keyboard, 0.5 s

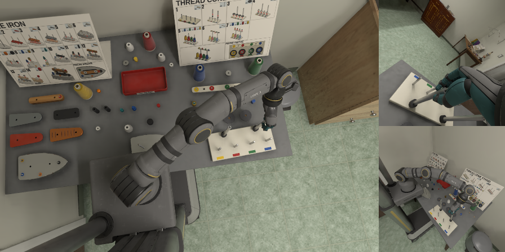R 291 923 203, 1 100 1, -2 1 -100, 7, tips 11 28 104, 18 48 104, 3 48 104. Base. Camera 1095, 0 98 20, 100 0 0

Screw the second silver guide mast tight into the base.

> a1 z6 thumb 0 -4 0 index 0 3 0 middle 0 4 0
